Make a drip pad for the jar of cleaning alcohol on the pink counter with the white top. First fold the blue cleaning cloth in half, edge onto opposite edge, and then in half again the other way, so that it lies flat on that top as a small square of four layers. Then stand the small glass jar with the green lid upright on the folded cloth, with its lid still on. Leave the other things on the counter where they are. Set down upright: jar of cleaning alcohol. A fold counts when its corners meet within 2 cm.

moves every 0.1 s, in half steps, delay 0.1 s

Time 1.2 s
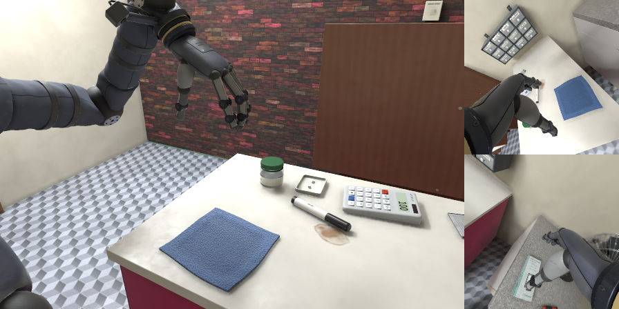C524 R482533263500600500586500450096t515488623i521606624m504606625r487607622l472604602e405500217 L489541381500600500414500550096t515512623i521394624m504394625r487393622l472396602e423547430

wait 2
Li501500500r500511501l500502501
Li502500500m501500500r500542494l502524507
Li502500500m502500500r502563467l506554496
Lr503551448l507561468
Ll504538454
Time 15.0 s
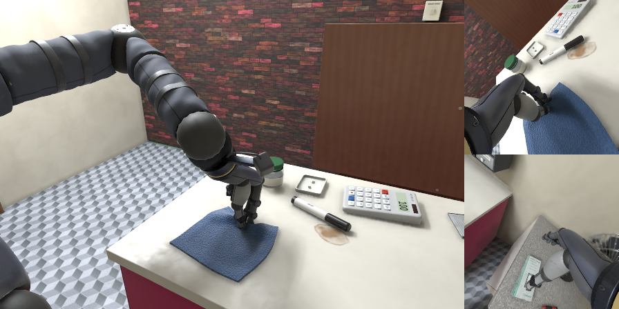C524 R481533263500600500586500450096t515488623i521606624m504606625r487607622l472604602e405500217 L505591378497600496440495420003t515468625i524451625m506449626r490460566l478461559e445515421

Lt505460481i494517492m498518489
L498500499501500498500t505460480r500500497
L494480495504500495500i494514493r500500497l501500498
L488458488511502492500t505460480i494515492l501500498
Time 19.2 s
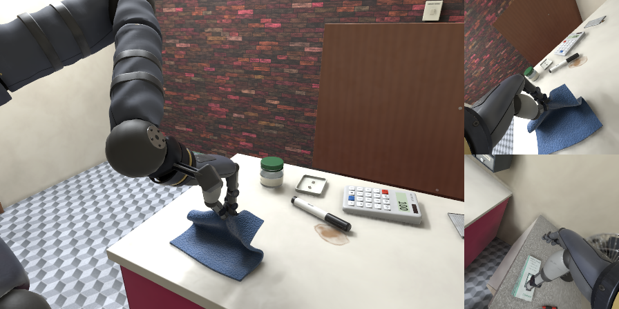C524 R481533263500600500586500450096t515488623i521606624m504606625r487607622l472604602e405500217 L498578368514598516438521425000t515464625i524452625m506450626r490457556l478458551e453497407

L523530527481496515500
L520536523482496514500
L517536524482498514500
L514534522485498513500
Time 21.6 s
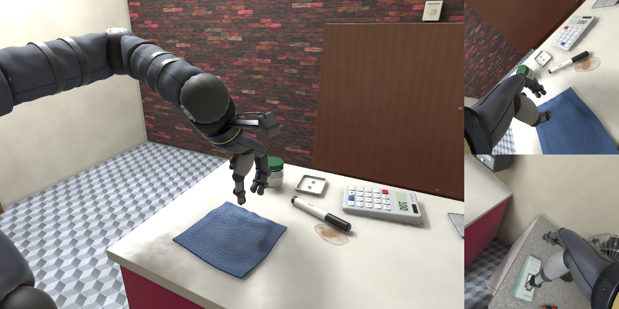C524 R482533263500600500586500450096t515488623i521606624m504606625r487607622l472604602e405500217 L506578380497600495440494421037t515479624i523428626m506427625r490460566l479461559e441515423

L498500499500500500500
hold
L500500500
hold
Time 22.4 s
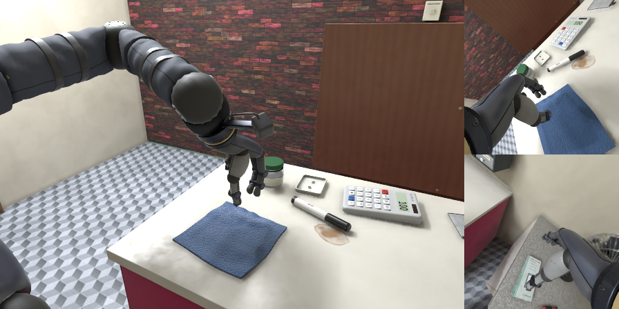C524 R482533262500600500586500450096t515488623i521606624m504606625r487607622l472604602e405500217 L505577377497600496436495423037t515479624i523428626m506427625r490460566l479461559e441515423

L504500482500538500500
L504500482500538500500
L505498485500538500500
L505498485500536500500
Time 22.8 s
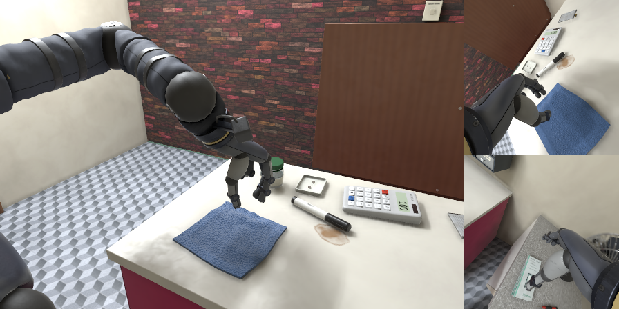C524 R482533263500600500586500450096t515488623i521606624m504606625r487607622l472604602e405500217 L507577374496600497417495445037t515479624i523428626m506427625r490460566l479461559e439512425

L505500485500536500500
L505500485500538500500
L505498485500538500500
L504498482498538499500
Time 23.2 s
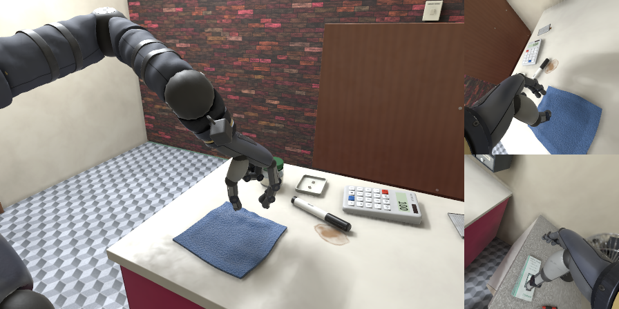C524 R482533263500600500586500450096t515488623i521606624m504606625r487607622l472604602e405500217 L508577371495600499405495471037t515479624i523428626m506427625r490460566l479461559e436506425

L506498483498538499500
L505500485500536500500
L505500485500536500500
L505500485500538500500
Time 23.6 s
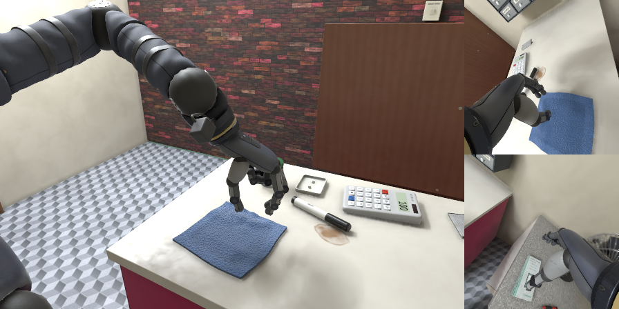C524 R482533263500600500586500450096t515488623i521606624m504606625r487607622l472604602e405500217 L509577367495600500400495499037t515479624i523428626m506427625r490460566l479461559e435504425

L505500485500538500500
L503500484500538500500
L505500485498538499500
L505500485498538499500
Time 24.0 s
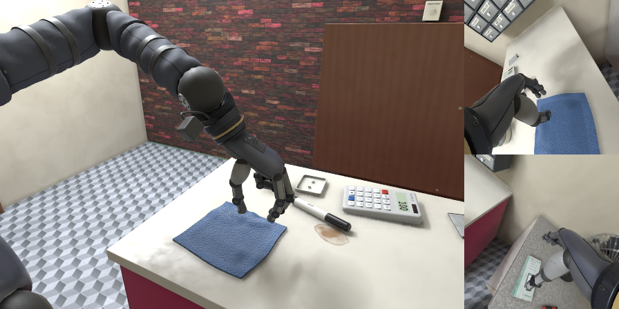C524 R482533263500600500586500450096t515488623i521606624m504606625r487607622l472604602e405500217 L510577364495600502404494528037t515479624i523428626m506427625r490460566l479461559e435504425

L505500485500538500500
L504498482500538500500
L503500484500534500500
L503500490501522498500
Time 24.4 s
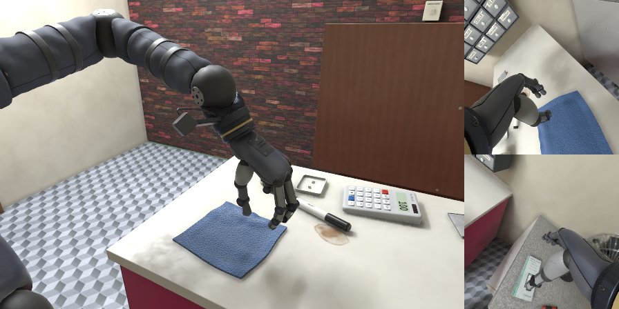C524 R482533263500600500586500450096t515488623i521606624m504606625r487607622l472604602e405500217 L511577360495600503416495554037t515479624i523428626m506427625r490460566l479461559e436509426

hold
hold
hold
L499524502
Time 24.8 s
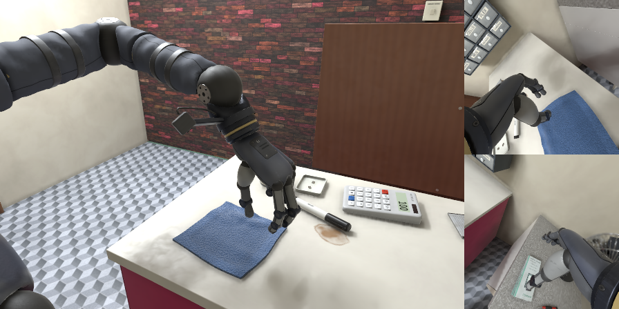C524 R482533263500600500586500450096t515488623i521606624m504606625r487607622l472604602e405500217 L511577359496600503422495562037t515479624i523428626m506427625r490460566l479461559e437512426

L499550502
L500556500499498502500
L502546501
L500536500
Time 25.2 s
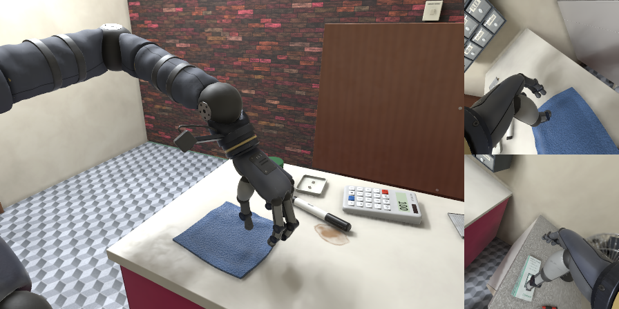C524 R482533263500600500586500450096t515488623i521606624m504606625r487607622l472604602e405500217 L511585359496600503421495561037t515479624i523428626m506427625r490460566l479461559e438516426

L498530499
L498518499
hold
hold
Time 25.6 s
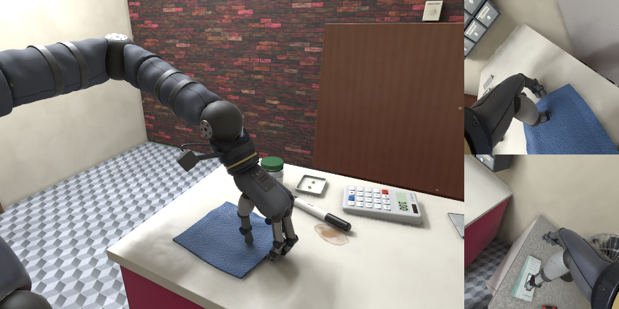C524 R482533263500600500586500450096t515488623i521606624m504606625r487607622l472604602e405500217 L511591359496600503421495561036t515479624i523428626m506427625r490460566l479461559e439520425

Lt500495500i500506499m500504500
hold
Li500506500m500504500
Lt500496500i500504500m500504500
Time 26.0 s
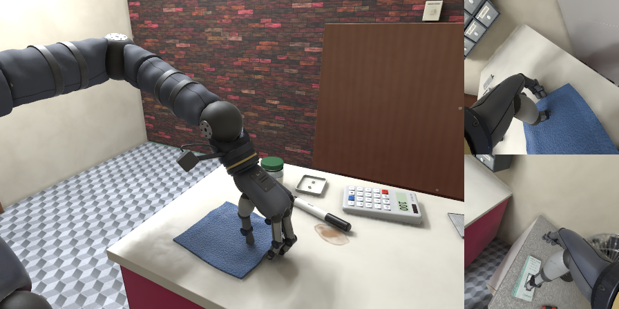C524 R482533263500600500586500450096t515488623i521606624m504606625r487607622l472604602e405500217 L511591359496600503421495561029t515476624i523433625m506430625r490460566l479461559e439520425

Lt500496500i500504500m500504500
Lt500495500i500505500m500504500
Lt500495500i500504500m500504500
Lt500495500i500505500m500504500
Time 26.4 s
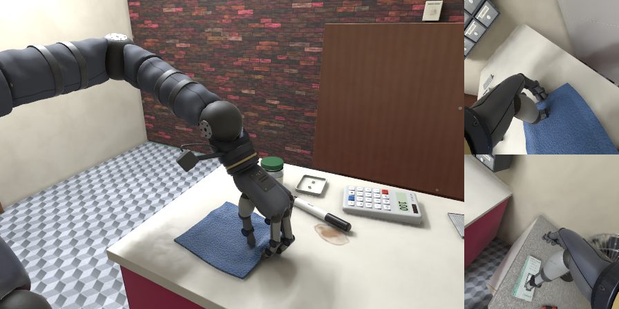C524 R482533263500600500586500450096t515488623i521606624m504606625r487607622l472604602e405500217 L511591359496600503421495561021t515473625i523438625m506435625r490460566l479461559e439520425

Lt500494500i500505500m500504500
Lt500494500i500505500m500504500
Lt500494499i500505500m500505500
L502502501t500493499i500505500m500505500
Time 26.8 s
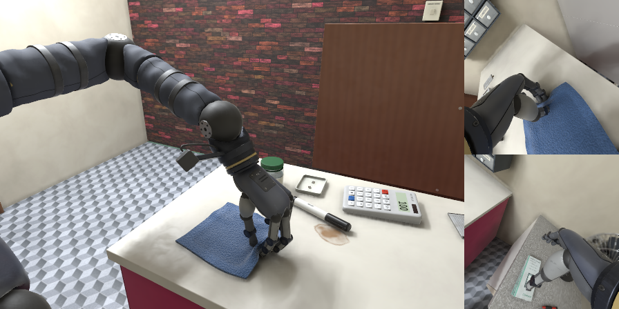C524 R481533263500600500586500450096t515488623i521606624m504606625r487607622l472604602e405500217 L511591359496600503421495561011t515468625i524444626m506440625r490460566l479461559e439520425

Lt500494500i500505500m500505500
Lt500495500i500506499m500505500
Li500506499m500505500
Lt500499499i500506499m500506500
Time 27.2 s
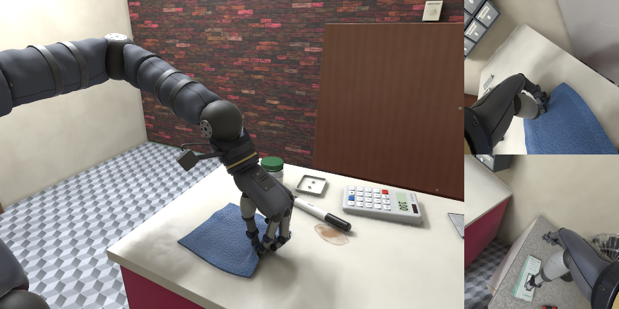C524 R481533263500600500586500450096t515488623i521606624m504606625r487607622l472604602e405500217 L511591359496600503421495561003t515465625i524448626m506445626r490460566l479461559e439520425

Lm500506499
Lm500507499
Lt502482495i497507498m499507496r500500499l500500499
Lt504468488i495512495m498512492r500500497l500500497
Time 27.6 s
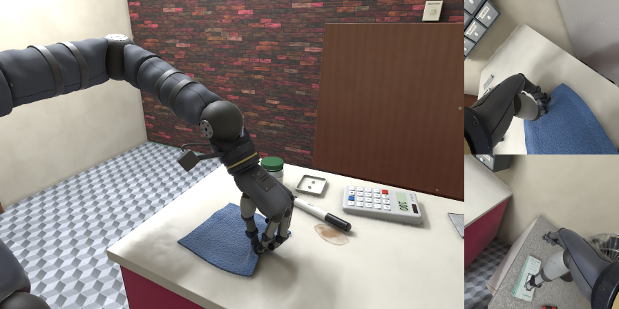C524 R482533263500600500586500450096t515488623i521606624m504606625r487607622l472604602e405500217 L512591359496600503421495561002t514467625i525451625m507449627r490460566l479461559e439520425

Lt505459480i493517491m498516488l501500497
L500502500t505460480i494518491m499517489r500500497
Lr500500497l501499498
Ll501499498
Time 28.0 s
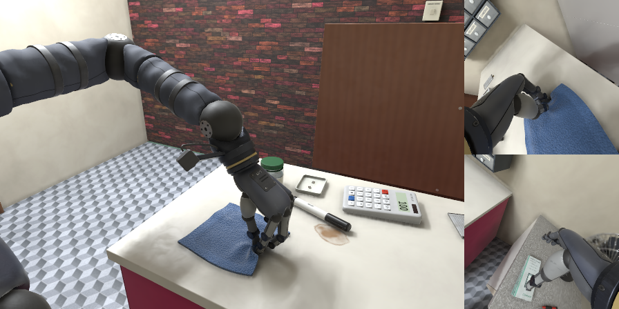C524 R481533263500600500586500450096t515488623i521606624m504606625r487607622l472604602e405500217 L511591359496600503421495561000t515463625i524451625m505451624r490460563l479461556e439520425

Li494519491r500500497l500500498
Lr500500497l500500498
Ll500500498
Lr500499497l500499498
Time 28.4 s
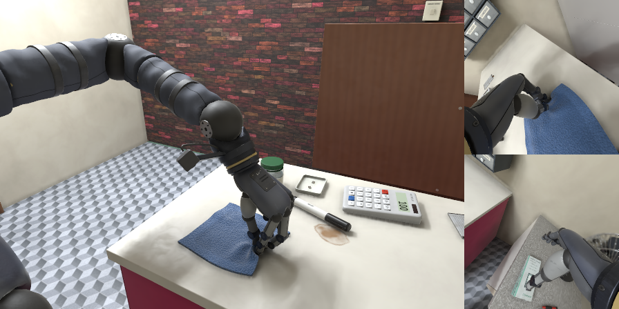C524 R482533263500600500586500450096t515488623i521606624m504606625r487607622l472604602e405500217 L511591359496600503421495561000t515463625i524451625m506451625r490460559l479460554e439520425

Ll500499498
hold
Lr499499499l500499499
hold
Lr499499499
Lr500498499
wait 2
L497494501
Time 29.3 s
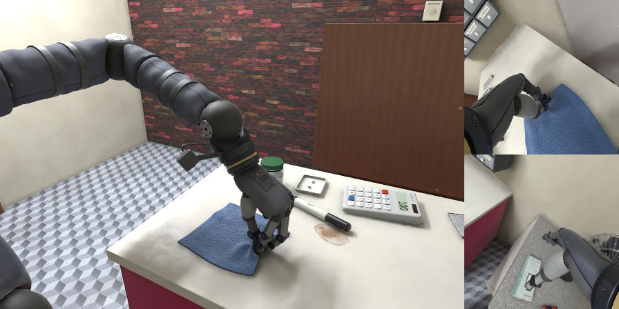C524 R482533263500600500586500450096t515488623i521606624m504606625r487607622l472604602e405500217 L511591359496600503421495561000t515463625i525451625m506451625r490457556l478458551e439520425

L496484503
L496478505
L494476504
L494476504
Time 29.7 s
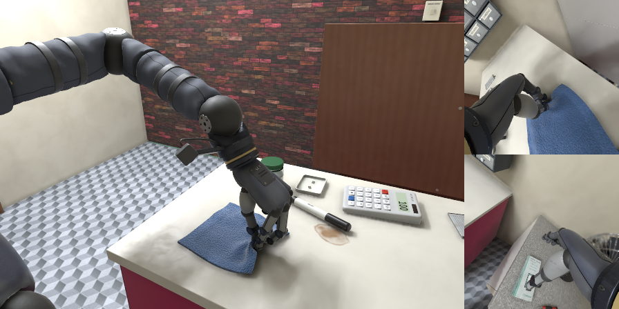C524 R482533263500600500586500450096t515488623i521606624m504606625r487607622l472604602e405500217 L511589360496600503421495561000t515463625i525451625m506451625r490457556l478458551e438516426

L494478504e495468497
hold
L499496502
hold
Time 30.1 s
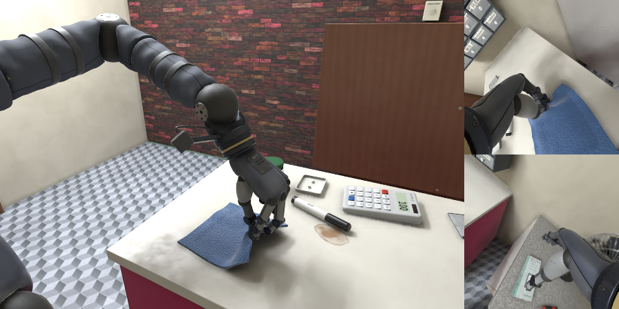C524 R482533263500600500586500450096t515488623i521606624m504606625r487607622l472604602e405500217 L510584361496600503421495561000t515463625i525451625m506451625r490457556l478458551e437510425

hold
hold
L484484510493502492500
L468470525486504482500
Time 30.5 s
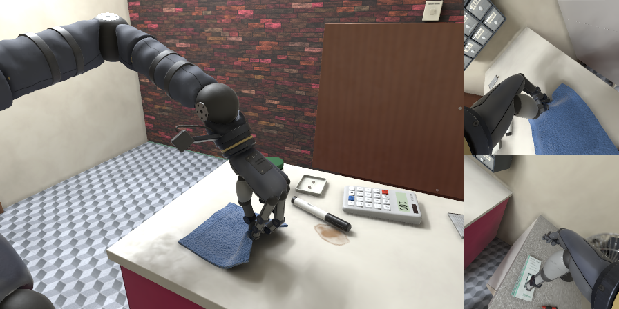C524 R482533263500600500586500450096t515488623i521606624m504606625r487607622l472604602e405500218 L510584361496600503421495561000t515463625i525451625m506451625r490457556l478458551e437510425

L458470537484504479500
L454484540484504479500
L459502540487504485500
L466520534491504491500
